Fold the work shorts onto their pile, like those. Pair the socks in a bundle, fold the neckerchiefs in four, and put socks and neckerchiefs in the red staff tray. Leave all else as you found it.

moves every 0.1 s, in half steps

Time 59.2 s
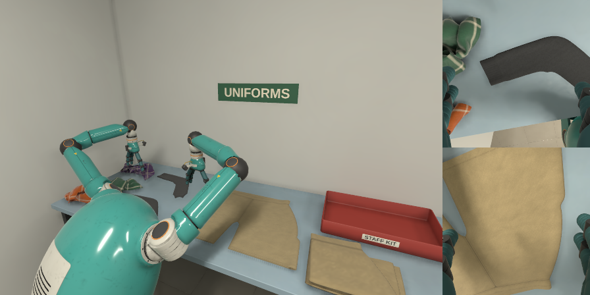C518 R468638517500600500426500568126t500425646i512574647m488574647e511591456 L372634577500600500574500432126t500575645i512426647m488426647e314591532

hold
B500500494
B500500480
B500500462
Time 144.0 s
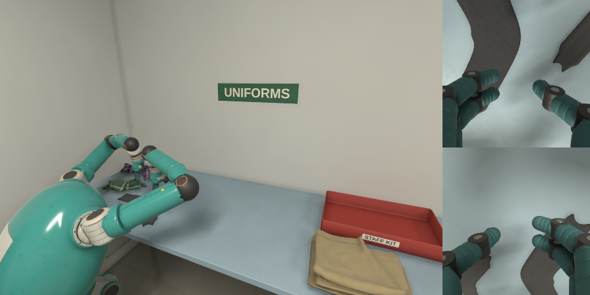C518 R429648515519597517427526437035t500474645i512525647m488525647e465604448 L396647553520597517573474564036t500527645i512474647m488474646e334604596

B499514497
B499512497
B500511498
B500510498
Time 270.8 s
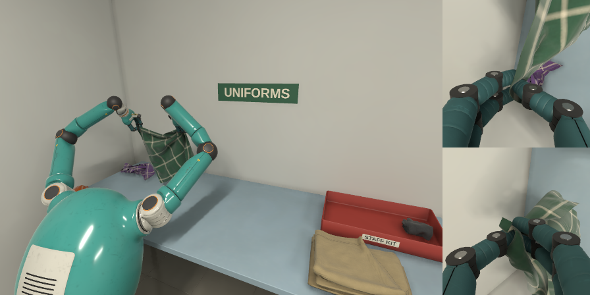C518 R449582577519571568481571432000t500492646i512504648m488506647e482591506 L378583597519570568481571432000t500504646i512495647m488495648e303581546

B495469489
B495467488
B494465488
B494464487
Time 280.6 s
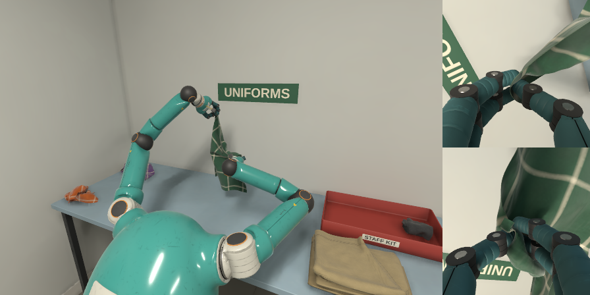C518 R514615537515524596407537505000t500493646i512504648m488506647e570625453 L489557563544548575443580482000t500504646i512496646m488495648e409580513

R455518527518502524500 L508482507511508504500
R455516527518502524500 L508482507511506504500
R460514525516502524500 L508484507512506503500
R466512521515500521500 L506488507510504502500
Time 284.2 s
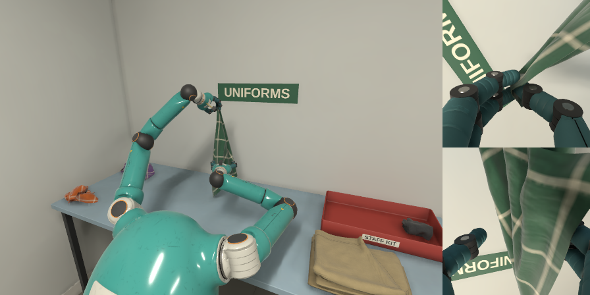C518 R499620544512508599401508512065t500458645i512540647m488541646e560639463 L492552565548541577439579496000t500504646i512496646m488495648e410579513

R494518461503500503500
R495520459505500504500
R495520459504502506500
R495520459502502505500e506512496
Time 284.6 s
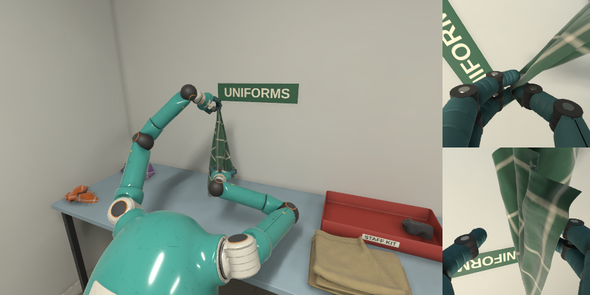C518 R498624535512506599401504512065t500458645i512540647m488541646e561643462 L492552565548541577439579496000t500504646i512496646m488495648e410579513

R494520461503500503500
R495516464503500503500
R496516471503502503500
R497512480
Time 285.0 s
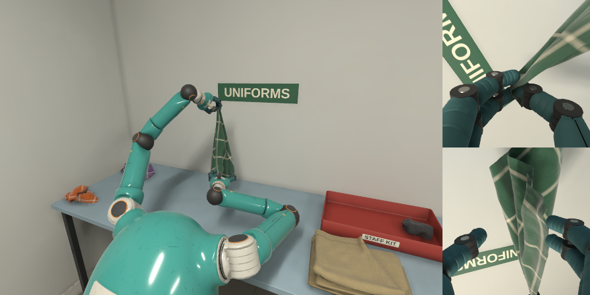C518 R497628527512504599401501512065t500458645i512540647m488541646e562646461 L492552565548541577439579496000t500504646i512496646m488495648e410579513

R498506488501500503500
R498502495
R499500497500500500500
R500500500
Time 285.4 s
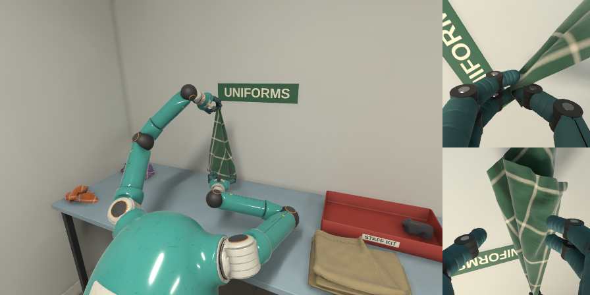C518 R497629524513503599401500513065t500458645i512540647m488541646e562647461 L492552565548541577439579496000t500504646i512496646m488495648e410579513

hold
hold
hold
hold
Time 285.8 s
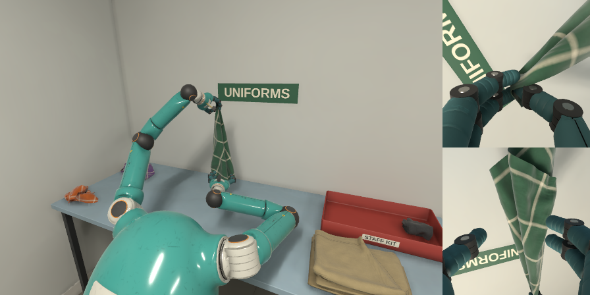C518 R497629524513503599401500513065t500458645i512540647m488541646e562647461 L492552565548541577439579496000t500504646i512496646m488495648e410579513

hold
hold
hold
hold
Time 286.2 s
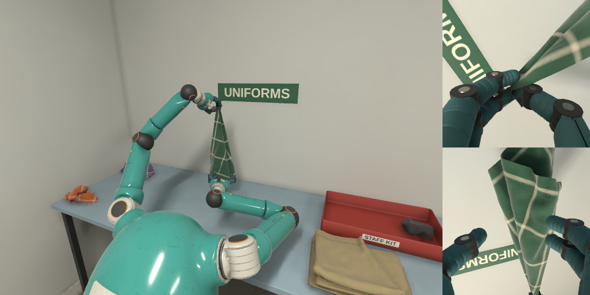C518 R497629524513503599401500513065t500458645i512540647m488541646e562647461 L492552565548541577439579496000t500504646i512496646m488495648e410579513

hold
hold
hold
hold
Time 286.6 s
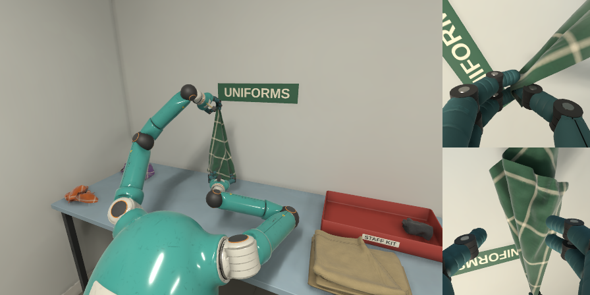C518 R497629524513503599401500513065t500458645i512540647m488541646e562647461 L492552565548541577439579496000t500504646i512496646m488495648e410579513

hold
hold
hold
hold
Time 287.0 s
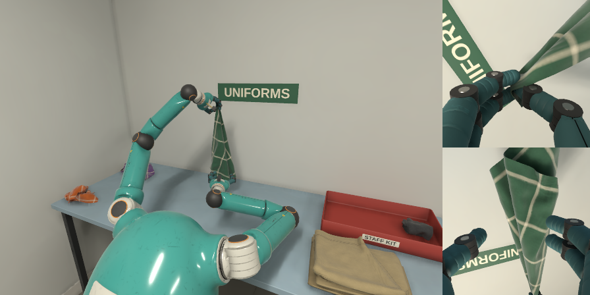C518 R497629524513503599401500513065t500458645i512540647m488541646e562647461 L492552565548541577439579496000t500504646i512496646m488495648e410579513

hold
hold
hold
hold
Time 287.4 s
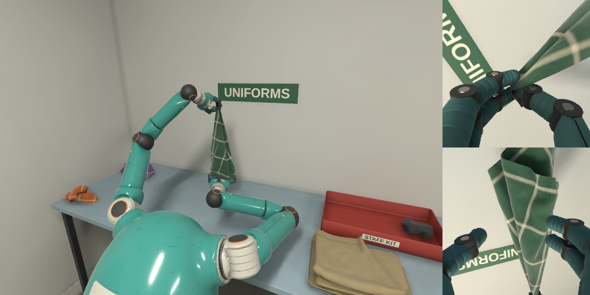C518 R497629524513503599401500513065t500458645i512540647m488541646e562647461 L492552565548541577439579496000t500504646i512496646m488495648e410579513

hold
hold
hold
hold
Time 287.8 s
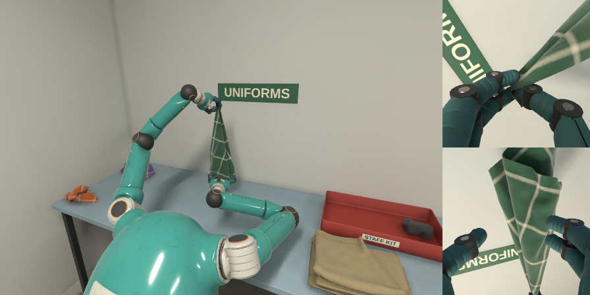C518 R497629524513503599401500513065t500458645i512540647m488541646e562647461 L492552565548541577439579496000t500504646i512496646m488495648e410579513

hold
hold
hold
hold
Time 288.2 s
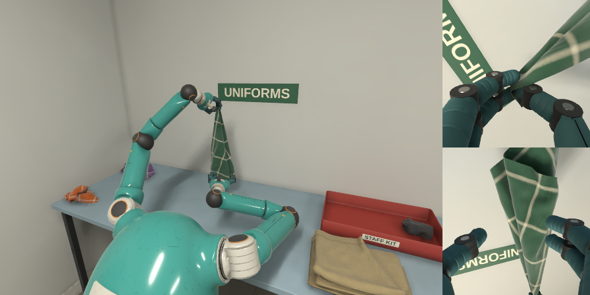C518 R497629524513503599401500513065t500458645i512540647m488541646e562647461 L492552565548541577439579496000t500504646i512496646m488495648e410579513

hold
hold
hold
hold
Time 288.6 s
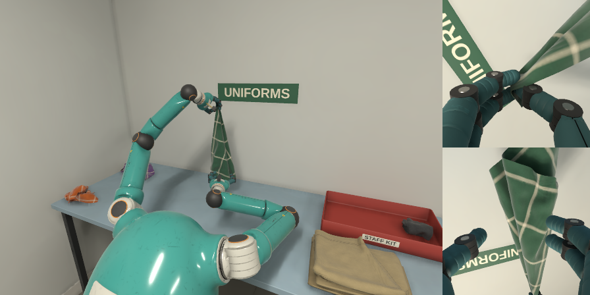C518 R497629524513503599401500513065t500458645i512540647m488541646e562647461 L492552565548541577439579496000t500504646i512496646m488495648e410579513

hold
hold
hold
hold
hold
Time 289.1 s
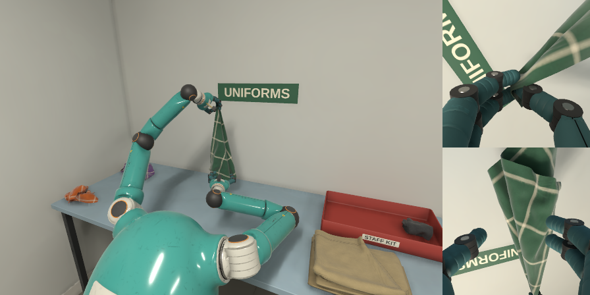C518 R497629524513503599401500513065t500458645i512540647m488541646e562647461 L492552565548541577439579496000t500504646i512496646m488495648e410579513

L500500500499496497500
L501500498497494492500
L503500497492492486500
L503500499490490481500
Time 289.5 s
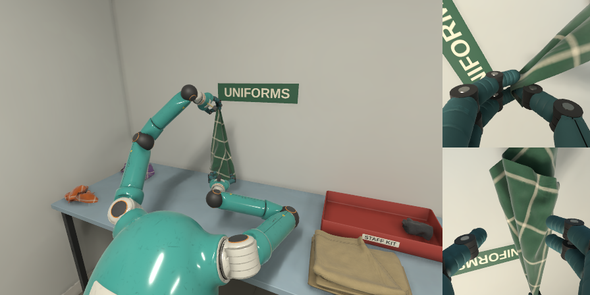C518 R497629524513503599401500513065t500458645i512540647m488541646e562647461 L492552565548541578444582491000t500504646i512496646m488495648e411579513

L501500498491488479500
L501500498491488479500
L501500496490488481500
L503500497490488481500
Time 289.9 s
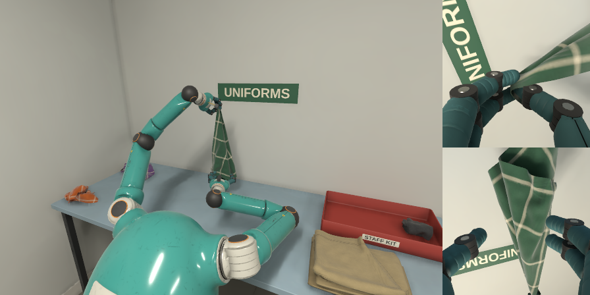C518 R497629524513503599401500513065t500458645i512540647m488541646e562647461 L492552564547539579458589481000t500504646i512496646m488495648e411580513

L503500497490488481500
L501500496490488481500
L501500496491488479500
L503500497493486480500
